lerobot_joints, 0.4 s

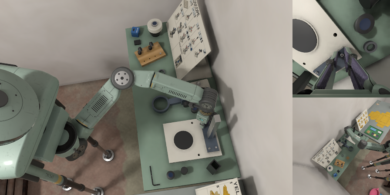R joints -63 110 108 75 60 76 -164, 777 261 51, 3 -9 -100, 37 93 -7, 18. Torso joints 599. Base. Camera 708 -187 1295, -18 39 -90, 97 21 -10
{"j1.pos": -62.9, "j2.pos": 110.3, "j3.pos": 108.5, "j4.pos": 74.9, "j5.pos": 60.3, "j6.pos": 76.3, "j7.pos": -163.7, "grip.pos": 15, "t1.pos": 599.3, "forward.pos": 0.0, "left.pos": 0.0, "turn_left.pos": 0.0}

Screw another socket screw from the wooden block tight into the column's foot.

{"j1.pos": -63.0, "j2.pos": 110.3, "j3.pos": 108.4, "j4.pos": 75.0, "j5.pos": 60.3, "j6.pos": 76.2, "j7.pos": -163.6, "grip.pos": 6, "t1.pos": 599.3, "forward.pos": 0.0, "left.pos": -0.1, "turn_left.pos": 0.0}
